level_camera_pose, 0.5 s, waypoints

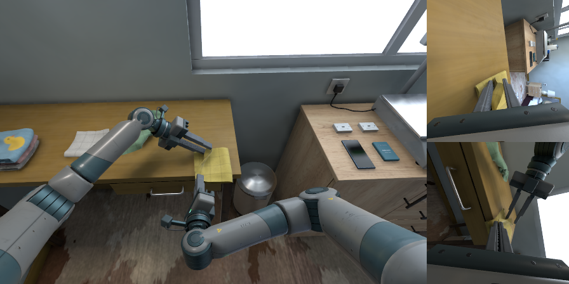R -48 630 377, -4 34 94, 39 -86 33, 2. L -28 614 502, 78 62 4, 62 -79 3, 28. Base. Head -3 49. Camera 1488, 0 75 66, 100 0 0
R488657344496534594539414533002 L493654375578562504562421503028 B500500500 E500500

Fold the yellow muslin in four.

R488657344496533594539414532000 L486652375579562504562421503028
